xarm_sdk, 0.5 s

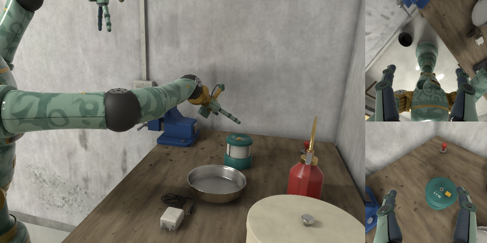R 656 -154 148, 79 5 -62, 7 -100 0, 83, tips 0 -50 96, 0 49 97. L 357 35 400, 0 0 -100, 0 -100 0, 83, tips 0 50 96, 0 -49 97. Camera 129 -837 416, 46 83 -31, 88 -48 1
right.set_servo_cartesian([655.8, -154.4, 148.1, 180.0, -51.9, 3.9])
right.set_gripper_position(850)
right.move_thumb(0.0, -49.6, 96.4)
right.move_index(0.0, 49.0, 96.8)
left.set_servo_cartesian([356.8, 34.8, 400.3, -179.9, 0.1, 0.0])
left.set_gripper_position(850)
left.move_thumb(0.0, 49.7, 96.4)
left.move_index(0.0, -49.3, 96.7)

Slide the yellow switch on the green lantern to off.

right.set_servo_cartesian([660.9, -154.2, 132.6, 179.7, -51.8, 4.0])
right.move_thumb(0.0, -49.5, 96.5)
right.move_index(0.0, 49.0, 96.9)
left.set_servo_cartesian([356.4, 34.6, 400.5, -179.9, 0.1, 0.0])
